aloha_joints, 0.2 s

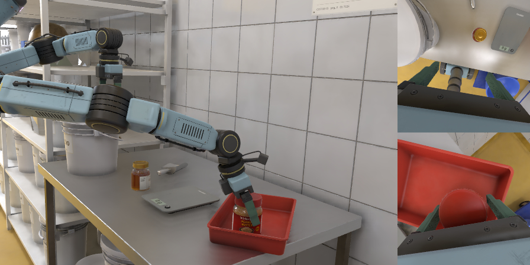R joints 86 45 -116 38 -77 49 -159, 614 -558 71, 35 -17 -92, -44 -90 0, 102. L joints 109 10 -90 77 108 -97 69, 457 -1 325, 0 0 -100, 0 -100 0, 110. Torso joints 292. Camera -82 -1259 466, 59 79 -18, 81 -59 4
[1.909, 0.168, -1.574, 1.350, 1.886, -1.694, 1.203, 1.00, 1.507, 0.783, -2.027, 0.669, -1.340, 0.853, -2.775, 0.93, 0.292]

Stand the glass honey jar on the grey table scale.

[1.909, 0.168, -1.574, 1.350, 1.886, -1.694, 1.204, 1.00, 1.535, 0.805, -2.040, 0.718, -1.360, 0.859, -2.745, 0.93, 0.292]
